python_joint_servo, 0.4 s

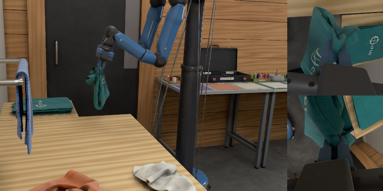R joints -33 15 106 -11 -107 -57, 501 6 1077, 30 -3 -95, 95 -8 30, 14. L joints -2 9 115 1 -106 88, 521 197 1077, 29 -2 -96, 95 -8 29, 12. Torso joints 836. Base. Camera 710 2075 1384, -23 -95 -23, -97 23 4
right.servo_j([-0.571, 0.261, 1.848, -0.194, -1.859, -0.999])
right.gripper.move(0.014)
left.servo_j([-0.034, 0.149, 2.004, 0.015, -1.855, 1.533])
left.gripper.move(0.012)
torso.move(0.836)
base.move(0.000, 0.000, 0.000)

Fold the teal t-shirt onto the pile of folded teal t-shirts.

right.servo_j([-0.580, 0.265, 1.844, -0.200, -1.861, -0.996])
right.gripper.move(0.008)
left.servo_j([-0.024, 0.146, 2.007, 0.021, -1.855, 1.528])
left.gripper.move(0.007)
base.move(0.020, -0.082, 0.083)
